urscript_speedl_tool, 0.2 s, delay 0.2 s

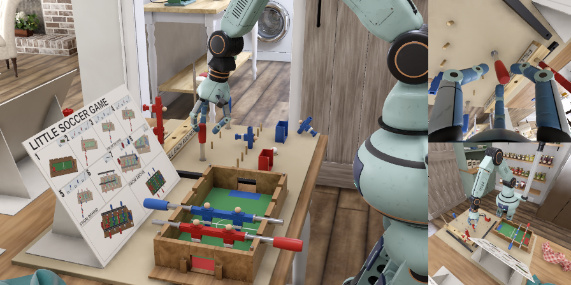R -34 538 1407, -24 97 7, -92 -25 29, 45, tips 0 -31 146, 27 15 146, -26 15 146. Base. Camera 661, -1 39 92, 100 2 0

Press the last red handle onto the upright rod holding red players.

speedl(in_tool([0.002, 0.001, 0.061, -0.01, -0.03, -0.02]), a=5)
rq_move(197)
set_thumb([0.000, 0.018, 0.000])
set_index([-0.012, -0.006, 0.000])
set_middle([0.012, -0.006, 0.000])
set_base([0.000, 0.000, 0.00])
